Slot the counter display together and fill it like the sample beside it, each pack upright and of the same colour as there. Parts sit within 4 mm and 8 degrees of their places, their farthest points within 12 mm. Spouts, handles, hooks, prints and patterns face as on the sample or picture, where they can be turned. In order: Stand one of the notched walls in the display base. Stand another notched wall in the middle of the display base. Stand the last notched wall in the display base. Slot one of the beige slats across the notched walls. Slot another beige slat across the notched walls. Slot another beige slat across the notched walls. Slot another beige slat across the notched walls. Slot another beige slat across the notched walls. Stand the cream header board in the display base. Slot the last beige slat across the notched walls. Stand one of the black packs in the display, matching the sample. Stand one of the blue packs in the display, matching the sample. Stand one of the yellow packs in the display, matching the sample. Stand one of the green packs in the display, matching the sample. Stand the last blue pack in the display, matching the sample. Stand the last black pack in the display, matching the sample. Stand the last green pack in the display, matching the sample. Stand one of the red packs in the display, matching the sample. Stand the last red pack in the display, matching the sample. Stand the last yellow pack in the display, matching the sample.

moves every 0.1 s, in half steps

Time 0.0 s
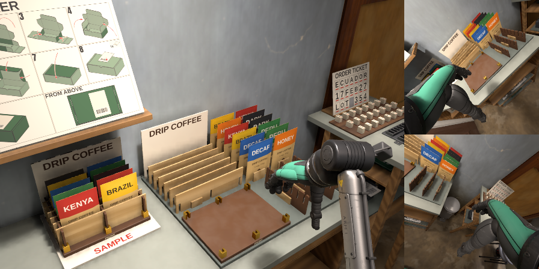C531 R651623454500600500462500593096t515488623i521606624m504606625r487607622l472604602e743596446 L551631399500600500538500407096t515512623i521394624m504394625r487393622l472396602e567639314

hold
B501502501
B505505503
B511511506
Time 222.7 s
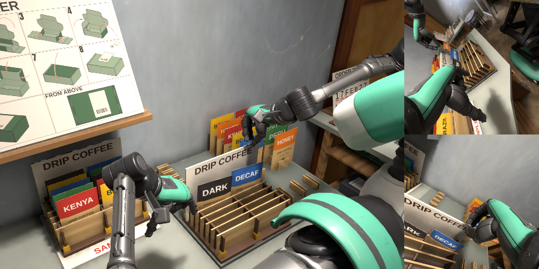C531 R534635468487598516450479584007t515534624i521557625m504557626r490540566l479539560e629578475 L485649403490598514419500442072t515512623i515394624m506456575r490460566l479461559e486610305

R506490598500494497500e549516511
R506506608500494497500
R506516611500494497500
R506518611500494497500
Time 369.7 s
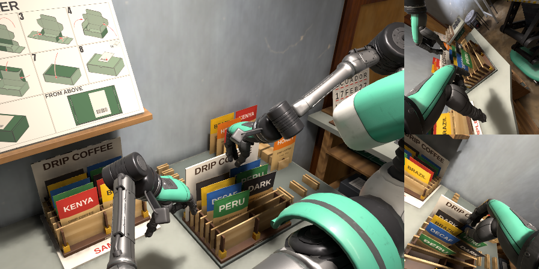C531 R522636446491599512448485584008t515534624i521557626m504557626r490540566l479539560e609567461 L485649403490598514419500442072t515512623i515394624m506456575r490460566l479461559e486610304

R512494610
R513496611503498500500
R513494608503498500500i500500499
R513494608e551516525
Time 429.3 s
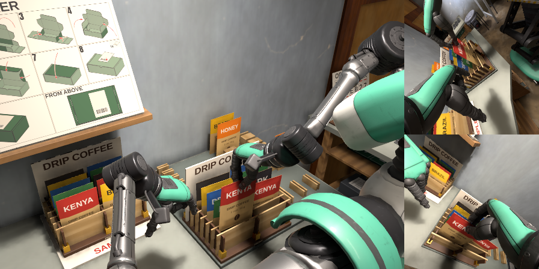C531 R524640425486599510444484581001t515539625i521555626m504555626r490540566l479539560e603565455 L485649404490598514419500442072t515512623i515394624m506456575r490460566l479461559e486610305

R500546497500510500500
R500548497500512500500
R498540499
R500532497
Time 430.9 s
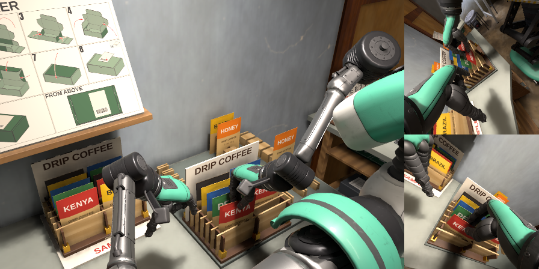C531 R524654425487599511449484585007t515535625i521557627m504557626r490540566l479539560e594570453 L485650404490598514419500442072t515512623i515394624m506456575r490460566l479461559e486610305

Ri501502501
Ri501502501
Ri500502501
Ri500502501
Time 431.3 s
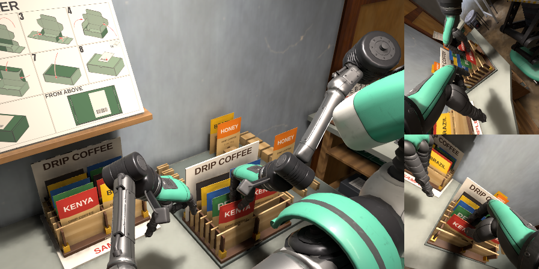C531 R524654425487599511449484585009t515534625i521560628m504557626r490540566l479539560e594570453 L485650404490598514419500442072t515512623i515394624m506456575r490460566l479461559e486610305

hold
Ri500502501
Ri500502501
hold
Ri500502501
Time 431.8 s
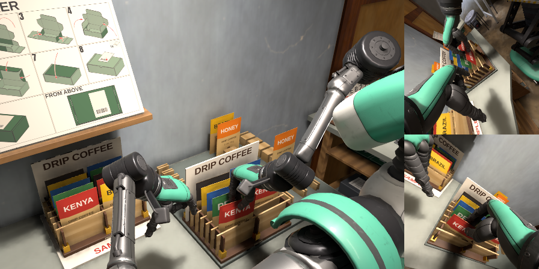C531 R524654425487599511449484585010t515534625i521563629m504557626r490540566l479539560e594570453 L485650404490598514419500442072t515512623i515394624m506456575r490460566l479461559e486610305

Ri500502501
R501492498
R502482501i500502501
R502466501i500502501
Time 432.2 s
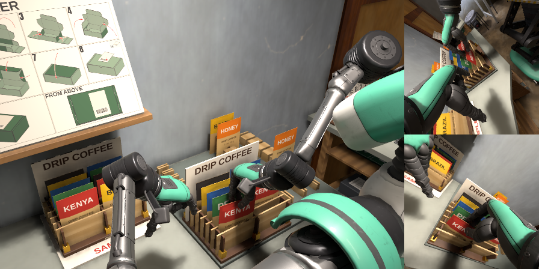C531 R524653424487599511449484585011t515534625i521565629m504557626r490540566l479539560e595569453 L485650404490598514419500442072t515512623i515394624m506456575r490460566l479461559e486610305

R502454504
R501444513i500502500
R500440527i500502501
R498444548
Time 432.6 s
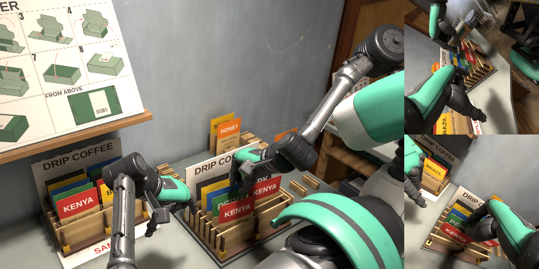C531 R524644426487599511449484585012t515534625i521565629m504557626r490540566l479539560e601566455 L485649403490598514419500442072t515512623i515394624m506456575r490460566l479461559e486610305

R498456570501500498500i500502501
R497472592503498500500i500498500e553502533
R496486604e551508535
R496494608504498501500i501502500e549514535
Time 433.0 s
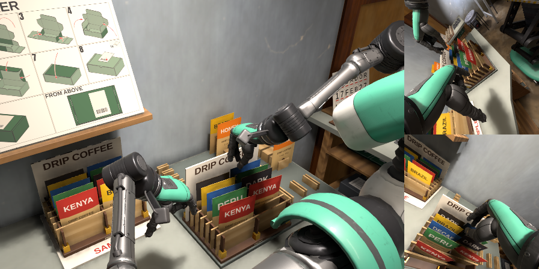C531 R523636444487598512448483584012t515534625i521566629m504557626r490540566l479539560e611567462 L485650404490598514419500442072t515512623i515394624m506456575r490460566l479461559e486610304

R496496608504498501500i500502501e544518535
R496498608504498501500e541520532
R495496610504498501500i500502500e537520527
R497498609504498501500i500498500e534522525
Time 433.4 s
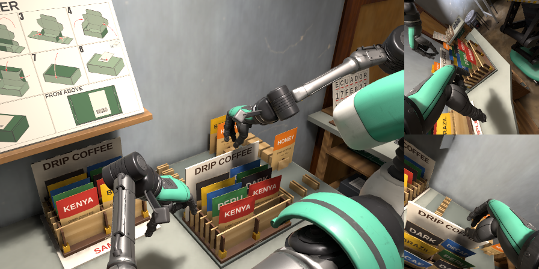C531 R522635467487598514447481583013t515534625i522568629m504557626r490540566l479539560e620571468 L485649404490598514419500442072t515512623i515394624m506456575r490460566l479461559e486610304

R497496609504498501500i500496500e530524524
R496496608i500498500e525522520
R497498606503498502500i500502500e519522519
R496498608504498501500i500502501
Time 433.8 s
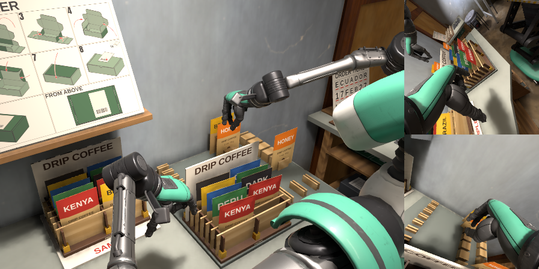C531 R521635489486598516446479581012t515534625i522566629m504557626r490540566l479539560e625575473 L485650404490598514419500442072t515512623i515394624m506456575r490460566l479461559e486610304

R496496608504498501500i500502501
R499498608504498501500
R498496608503498502500
R496496608503498502500i500502500
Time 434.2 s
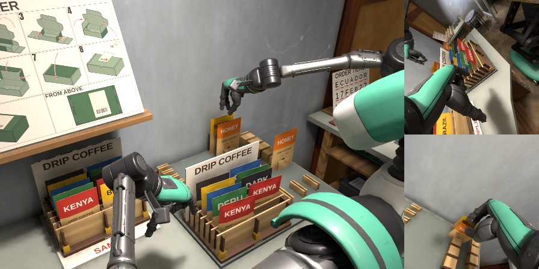C531 R520635511486597518444477580013t515534625i522567629m504557626r490540566l479539560e626581476 L485650404490598514419500442072t515512623i515394624m506456575r490460566l479461559e486610304

R495500605504498501500
R495514602504498501500
R496532594
R497560569503498502500
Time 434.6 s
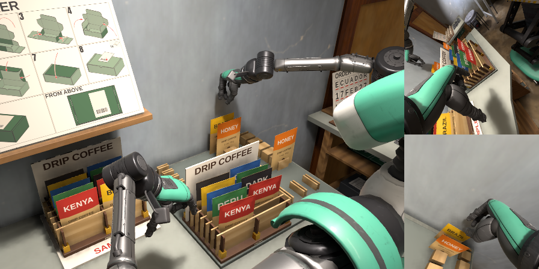C531 R519638533485597519443476579013t515534625i522567629m504557626r490540566l479539560e621588478 L485649404490598514419500442072t515512623i515394624m506456575r490460566l479461559e486610304

R498578543
R497574518e485528507
R499554504
R498526499
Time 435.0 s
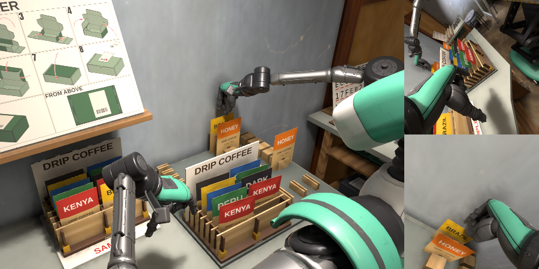C531 R519652539485597520443475578013t515534625i521567629m504557626r490540566l479539560e619594479 L485650404490598514419500442072t515512623i515394624m506456575r490460566l479461559e486611305

hold
hold
R501500498
hold
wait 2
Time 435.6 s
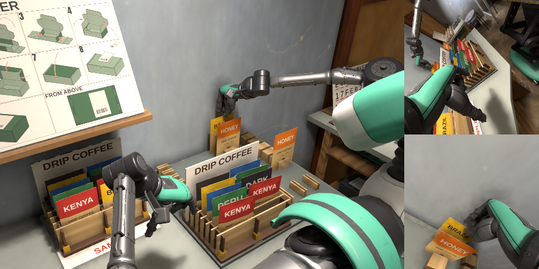C531 R519653539484597520443474578013t515534625i521567629m504557626r490540566l479539560e619594480 L485650404490598514419500442072t515512623i515394624m506456575r490460566l479461559e486611305

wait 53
R500512500t500499500i502493497m502503500
R500524500
R500530500
R500526500
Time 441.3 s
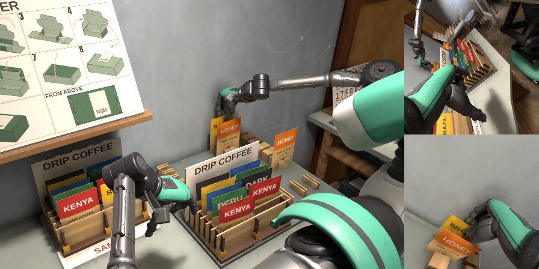C531 R519656538484597520443474578011t515534625i523560626m506559626r490540566l479539560e618596480 L485650404490598514419500442072t515512623i515394624m506456575r490460566l479461559e486611305

R501516498
hold
hold
hold
R500500500t500502500
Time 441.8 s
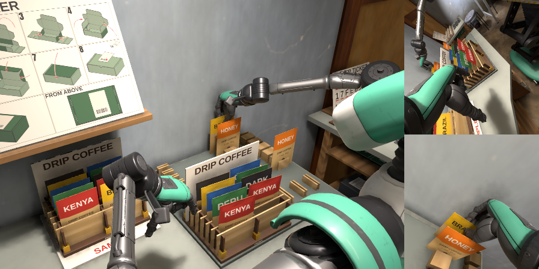C531 R519659538484597520443474578011t515533625i523560626m506560626r490540566l479539560e618597480 L485649404490598514419500442072t515512623i515394624m506456575r490460566l479461559e486611305

Rt500505500i499498500m499497500
hold
Rt500504500
Ri499498500m499497500
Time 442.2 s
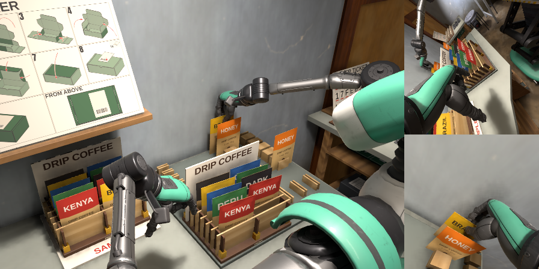C531 R519659538484597520443474578004t515538625i523558626m505557626r490540566l479539560e618597480 L485650404490598514419500442072t515512623i515394624m506456575r490460566l479461559e486611305

Ri499497500
hold
Ri499497499
Ri499499499m500499499
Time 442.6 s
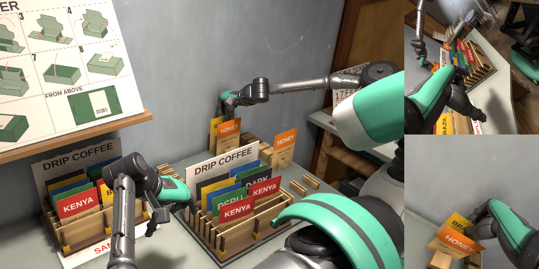C531 R519659538484597520443474578001t515539625i521554626m504555626r490540566l479539560e618597480 L485650404490598514419500442072t515512623i515394624m506456575r490460566l479461559e486611305

hold
hold
hold
R500496500
R500490500
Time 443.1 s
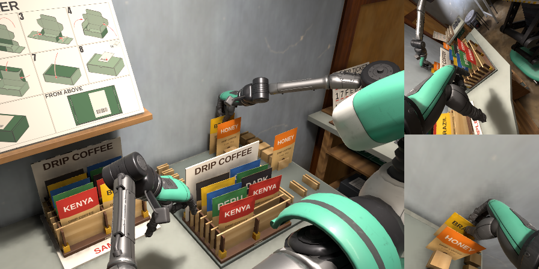C531 R519659538484597520443474578001t515539625i521555625m504554625r490540566l479539560e618597480 L485650404490598514419500442072t515512623i515394624m506456575r490460566l479461559e486611305

R500482500
R500472500
R500460500
R500446500
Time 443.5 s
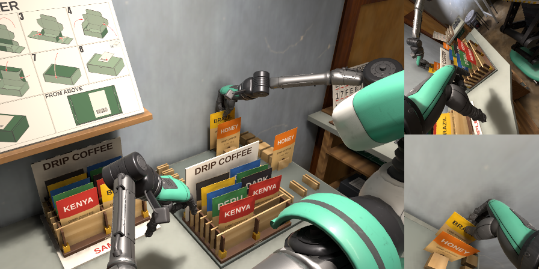C531 R518652539484597520443474578001t515539625i521555625m504554625r490540566l479539560e618595480 L485650404490598514419500442072t515512623i515394624m506456575r490460566l479461559e486611305

R500432500
R501422498
R502414497
R503410492
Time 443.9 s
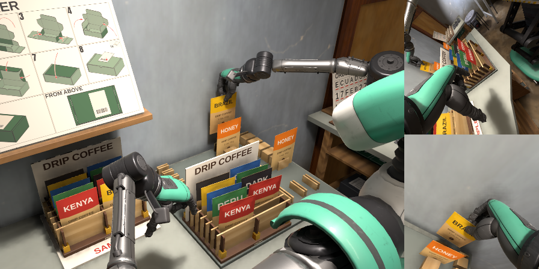C531 R519636538484597521443474578001t515539625i521555625m504554625r490540566l479539560e620590478 L485650404490598514419500442072t515512623i515394624m506456575r490460566l479461559e486611305

R505412484
R507416473e511458485
R512424457498500499500
R517432446
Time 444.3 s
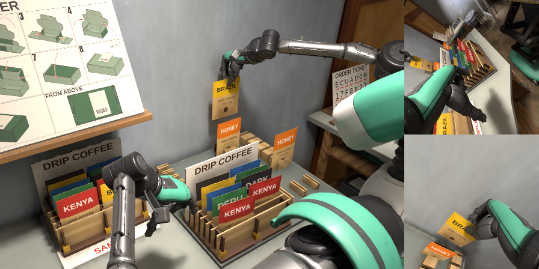C531 R520622533484597520443474578001t515539625i521555625m504554625r490540566l479539560e623582476 L485649404490598514419500442072t515512623i515394624m506456575r490460566l479461559e486610305

R523442430
R526450420497500498500
R527458408
R530464401497500498500
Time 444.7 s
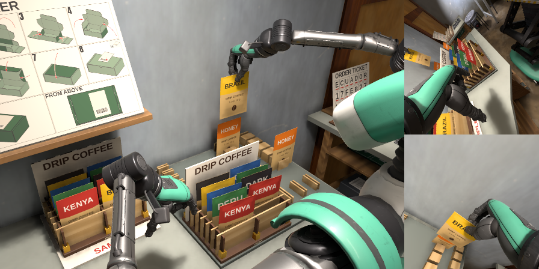C531 R525611518485597519443476578001t515539625i521555625m504554625r490540566l479539560e631575473 L485650404490598514419500442072t515512623i515394624m506456575r490460566l479461559e486610305

R532466397497500498500
R534468396497498498500e536468477
R535470394495498496500
R533470393
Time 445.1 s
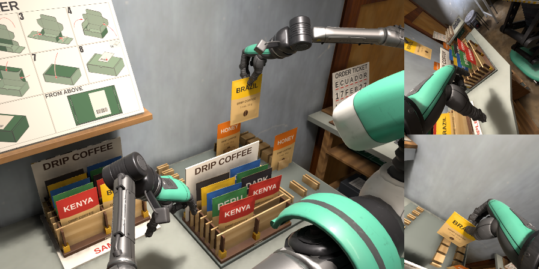C531 R533604494487598518442478578001t515539625i521555625m504554625r490540566l479539560e639569469 L485650404490598514419500442072t515512623i515394624m506456575r490460566l479461559e486610305

R533470393495500496500
R533472393
R533472393495500496500e511490491
R533474393e502500501
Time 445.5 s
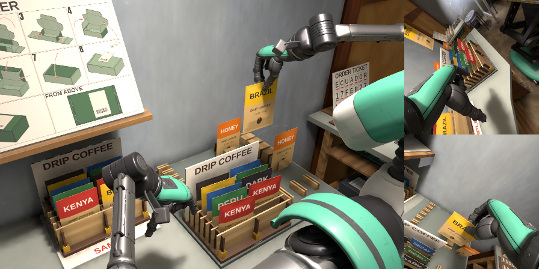C531 R540598472488598516442480579001t515539625i521555625m504554625r490540566l479539560e643565465 L485649403490598514419500442072t515512623i515394624m506456575r490460566l479461559e486610305

R532480397495500496500e497496498
R530490404e494494495
R527504411e490498497
R523518420497498498500
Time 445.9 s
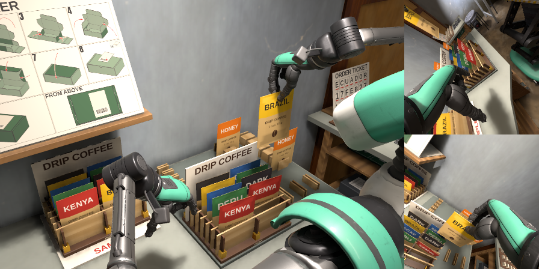C531 R546596453489598515442481579001t515539625i521555625m504554625r490540566l479539560e643564464 L485650403490598514419500442072t515512623i515394624m506456575r490460566l479461559e486610305

R519540437
R514558451497500498500
R510576465
R506588477
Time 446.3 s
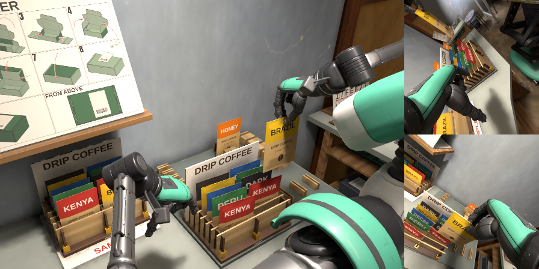C531 R549609444490599514441483579001t515539625i521555625m504554625r490540566l479539560e641564465 L485649403490598514419500442072t515512623i515394624m506456575r490460566l479461559e486610305

R503594490e483512513
R501592496498500499500e481512513
R500580497e479512512
R501568498e479512512
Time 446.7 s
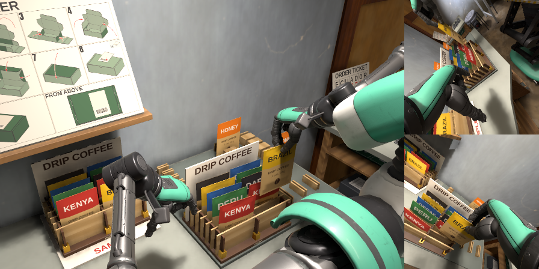C531 R550625443491599513441484579001t515539625i521555625m504554625r490540566l479539560e637567467 L485649404490598514419500442072t515512623i515394624m506456575r490460566l479461559e486610304

R500550500e484510508
R500536500
R500522500
R500512500
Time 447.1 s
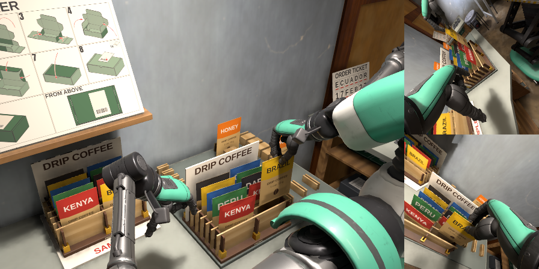C531 R550634443490599513441484579001t515539625i521555625m504554625r490540566l479539560e634568469 L485650404490598514419500442072t515512623i515394624m506456575r490460566l479461559e486610305

hold
hold
hold
hold
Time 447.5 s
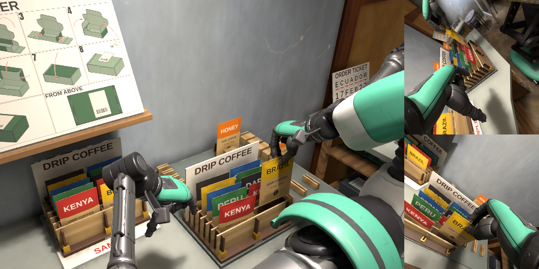C531 R550634442491599513441484579001t515539625i521555625m504554625r490540566l479539560e634569469 L485649404490598514419500442072t515512623i515394624m506456575r490460566l479461559e486610305

hold
hold
hold
hold
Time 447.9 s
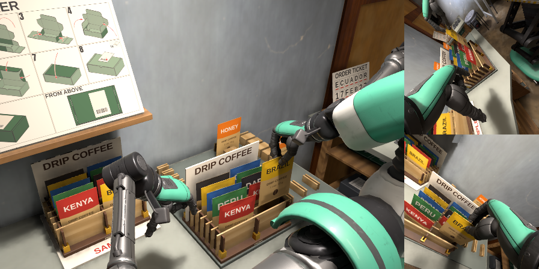C531 R550634443491599513441484579001t515539625i521555625m504554625r490540566l479539560e634569469 L485649404490598514419500442072t515512623i515394624m506456575r490460566l479461559e486610305

hold
hold
hold
hold
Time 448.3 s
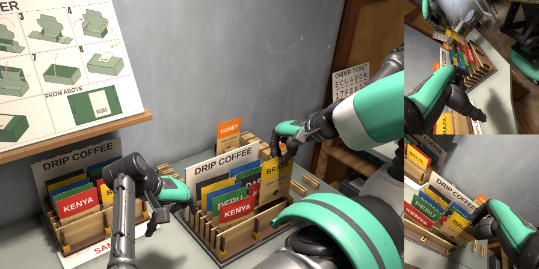C531 R550634443491599513441484579001t515539625i521555625m504554625r490540566l479539560e634569469 L485650404490598514419500442072t515512623i515394624m506456575r490460566l479461559e486610305

hold
hold
hold
hold
hold
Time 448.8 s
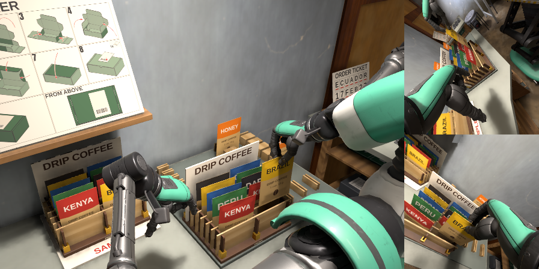C531 R550634443491599513441484579001t515539625i521555625m504554625r490540566l479539560e634569469 L485649404490598514419500442072t515512623i515394624m506456575r490460566l479461559e486610305

hold
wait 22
R500500500
R498502499
R498504499499498502500
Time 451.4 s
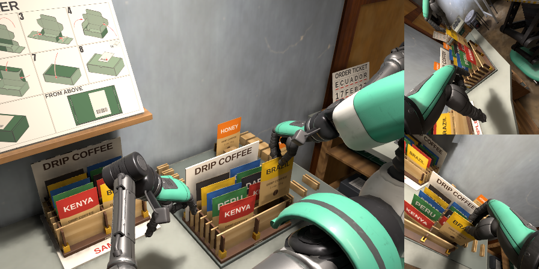C531 R550635442491599513441484579001t515539625i521555625m504554625r490540566l479539560e633569469 L485649404490598514419500442072t515512623i515394624m506456575r490460566l479461559e486610305

R497504498
R497504498498498503500
R494504498498498503500
R494506498498498503500
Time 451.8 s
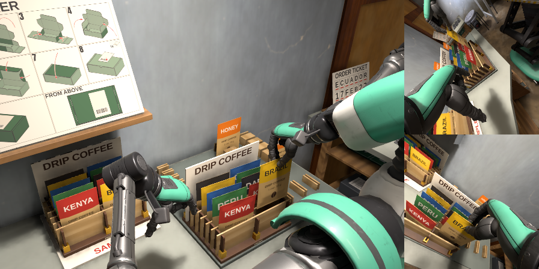C531 R548636442488599511440484578001t515539625i521555625m504554625r490540566l479539560e634570469 L485649404490598514419500442072t515512623i515394624m506456575r490460566l479461559e486610305

R494506498498498503500
R497506498
R498504499498500503500
R498502499
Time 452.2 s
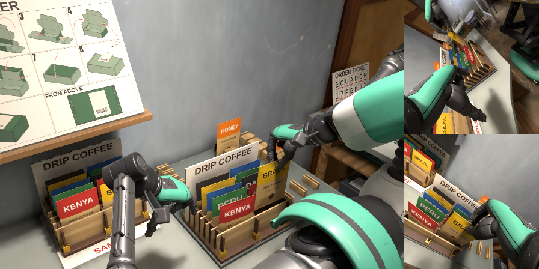C531 R548637442486599509440484578001t515539625i521555625m504554625r490540566l479539560e633570470 L485650404490598514419500442072t515512623i515394624m506456575r490460566l479461559e486610305

hold
hold
hold
hold
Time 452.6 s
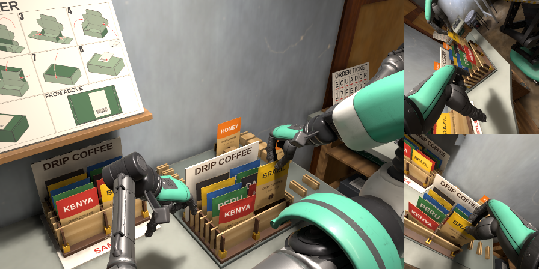C531 R547637441486599509440484578001t515539625i521555625m504554625r490540566l479539560e633571470 L485650404490598514419500442072t515512623i515394624m506456575r490460566l479461559e486610305

hold
hold
hold
hold
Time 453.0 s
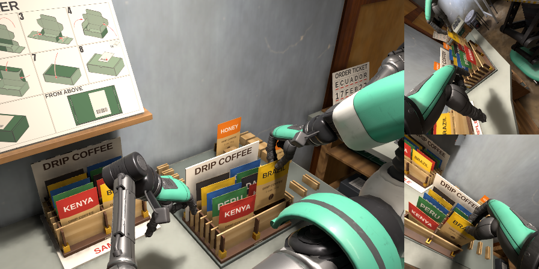C531 R548637441486599509440484578001t515539625i521555625m504554625r490540566l479539560e633571470 L485649404490598514419500442072t515512623i515394624m506456575r490460566l479461559e486610305

hold
hold
hold
hold
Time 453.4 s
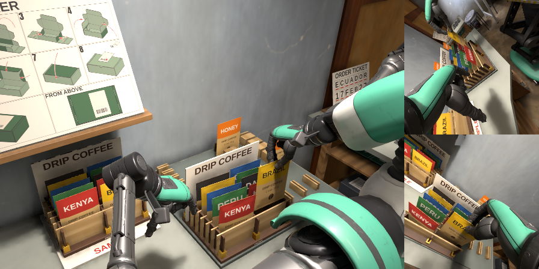C531 R548637441486599509440484578001t515539625i521555625m504554625r490540566l479539560e633571470 L485649404490598514419500442072t515512623i515394624m506456575r490460566l479461559e486610305

hold
hold
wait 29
R501502498
R501502498499498502500
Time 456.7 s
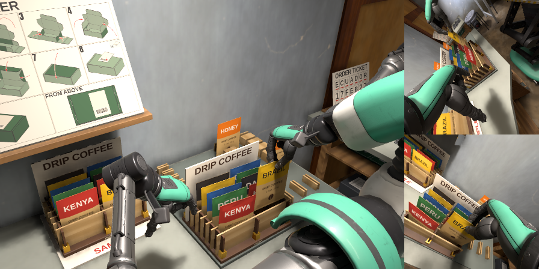C531 R548637441486599509440484578001t515539625i521555625m504554625r490540566l479539560e633571470 L485649404490598514419500442072t515512623i515394624m506456575r490460566l479461559e486610305

R500504500
R500504500
R500506500499500502500
R501506498
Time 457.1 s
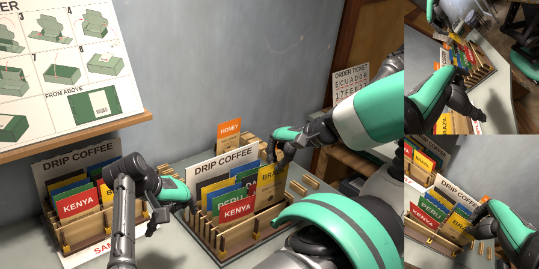C531 R547638441485599508440484578001t515539625i521555625m504554625r490540566l479539560e633571471 L485650404490598514419500442072t515512623i515394624m506456575r490460566l479461559e486610305

R501506498
R500506500
hold
R500502500
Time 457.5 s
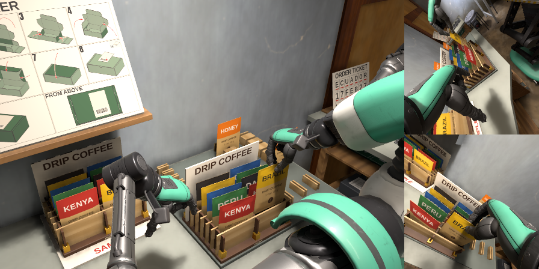C531 R548639441485599508440484578001t515539625i521555625m504554625r490540566l479539560e633572471 L485650404490598514419500442072t515512623i515394624m506456575r490460566l479461559e486610305

hold
hold
hold
hold
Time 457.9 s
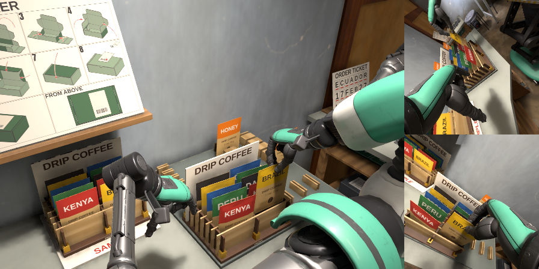C531 R548639441485599508440484578001t515539625i521555625m504554625r490540566l479539560e633572471 L485649404490598514419500442072t515512623i515394624m506456575r490460566l479461559e486610305

hold
hold
hold
hold
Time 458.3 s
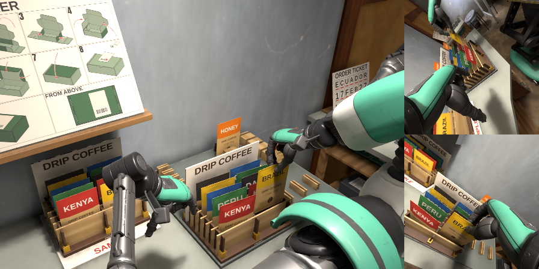C531 R548639441485599508440484578001t515539625i521555625m504554625r490540566l479539560e633572471 L485649404490598514419500442072t515512623i515394624m506456575r490460566l479461559e486610305

hold
hold
hold
hold
